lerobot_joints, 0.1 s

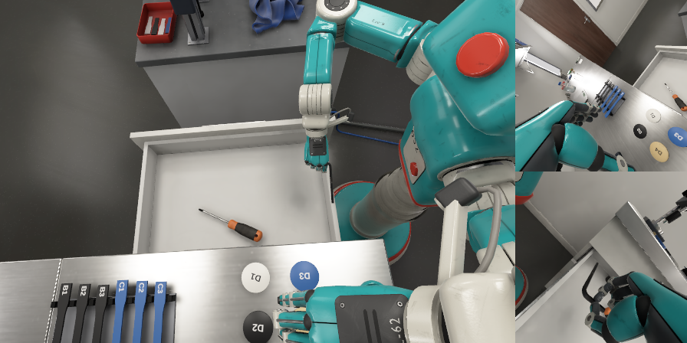R joints 100 46 -95 125 97 -49 -9, 278 -16 194, -9 1 -100, 7 100 0, 0, tips 12 24 72, 13 35 74, 4 29 44, -7 27 39, -14 27 35. L joints 163 32 -102 36 101 -108 3, 350 252 556, 0 0 -100, -100 0 0, 63, tips 10 8 81, 14 -69 82, 3 -70 83, -8 -70 80, -19 -69 68. Torso joints 197. Camera 390 235 816, 5 -37 -93, -100 5 -8
{"right_j1.pos": 99.6, "right_j2.pos": 45.9, "right_j3.pos": -95.5, "right_j4.pos": 125.0, "right_j5.pos": 97.3, "right_j6.pos": -49.3, "right_j7.pos": -9.4, "right_grip.pos": 0, "right_thumb_x.pos": 11.8, "right_thumb_y.pos": 24.0, "right_thumb_z.pos": 72.2, "right_index_x.pos": 13.2, "right_index_y.pos": 34.6, "right_index_z.pos": 73.8, "right_middle_x.pos": 4.4, "right_middle_y.pos": 28.9, "right_middle_z.pos": 44.2, "right_ring_x.pos": -7.0, "right_ring_y.pos": 27.4, "right_ring_z.pos": 39.3, "right_little_x.pos": -14.2, "right_little_y.pos": 26.7, "right_little_z.pos": 35.2, "left_j1.pos": 162.6, "left_j2.pos": 32.3, "left_j3.pos": -102.3, "left_j4.pos": 36.0, "left_j5.pos": 101.4, "left_j6.pos": -108.3, "left_j7.pos": 3.2, "left_grip.pos": 100, "left_thumb_x.pos": 9.9, "left_thumb_y.pos": 7.6, "left_thumb_z.pos": 81.3, "left_index_x.pos": 13.9, "left_index_y.pos": -69.4, "left_index_z.pos": 82.1, "left_middle_x.pos": 2.6, "left_middle_y.pos": -69.7, "left_middle_z.pos": 82.7, "left_ring_x.pos": -8.3, "left_ring_y.pos": -70.2, "left_ring_z.pos": 80.2, "left_little_x.pos": -18.6, "left_little_y.pos": -68.6, "left_little_z.pos": 67.6, "t1.pos": 197.5}

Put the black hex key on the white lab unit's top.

{"right_j1.pos": 107.2, "right_j2.pos": 40.6, "right_j3.pos": -89.3, "right_j4.pos": 124.6, "right_j5.pos": 102.6, "right_j6.pos": -54.5, "right_j7.pos": -2.2, "right_grip.pos": 0, "right_thumb_x.pos": 13.1, "right_thumb_y.pos": 28.0, "right_thumb_z.pos": 70.9, "right_index_x.pos": 13.3, "right_index_y.pos": 29.6, "right_index_z.pos": 70.6, "right_middle_x.pos": 4.4, "right_middle_y.pos": 28.9, "right_middle_z.pos": 44.2, "right_ring_x.pos": -7.2, "right_ring_y.pos": 27.4, "right_ring_z.pos": 39.5, "right_little_x.pos": -13.9, "right_little_y.pos": 26.7, "right_little_z.pos": 35.1, "left_j1.pos": 162.6, "left_j2.pos": 32.3, "left_j3.pos": -102.3, "left_j4.pos": 35.9, "left_j5.pos": 101.4, "left_j6.pos": -108.3, "left_j7.pos": 3.2, "left_grip.pos": 100, "left_thumb_x.pos": 9.9, "left_thumb_y.pos": 7.6, "left_thumb_z.pos": 81.3, "left_index_x.pos": 13.9, "left_index_y.pos": -69.4, "left_index_z.pos": 82.1, "left_middle_x.pos": 2.6, "left_middle_y.pos": -69.8, "left_middle_z.pos": 82.7, "left_ring_x.pos": -8.3, "left_ring_y.pos": -70.3, "left_ring_z.pos": 80.2, "left_little_x.pos": -18.6, "left_little_y.pos": -68.6, "left_little_z.pos": 67.6, "t1.pos": 197.4}
